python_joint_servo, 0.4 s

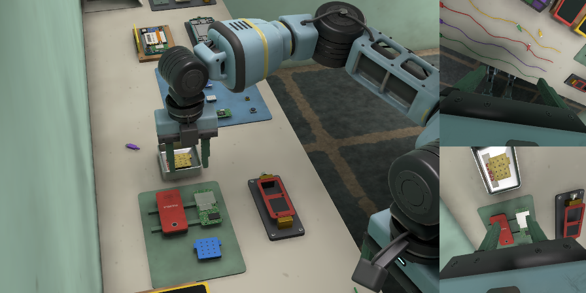R joints -7 108 39 83 103 -88 108, 487 -572 91, 0 -1 -100, -97 24 -1, 54. L joints 153 5 -86 85 -61 98 -97, 430 -46 242, 0 0 -100, 0 -100 0, 110. Torso joints 309. Camera 777 227 805, -32 -71 -62, -91 42 -2
right.servo_j([-0.125, 1.890, 0.673, 1.440, 1.805, -1.540, 1.882])
right.gripper.move(0.054)
left.servo_j([2.675, 0.087, -1.502, 1.484, -1.058, 1.716, -1.686])
left.gripper.move(0.110)
torso.move(0.309)

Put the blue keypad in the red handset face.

right.servo_j([-0.199, 1.987, 0.728, 1.635, 1.847, -1.452, 2.170])
left.servo_j([2.673, 0.087, -1.503, 1.486, -1.059, 1.714, -1.685])
torso.move(0.310)
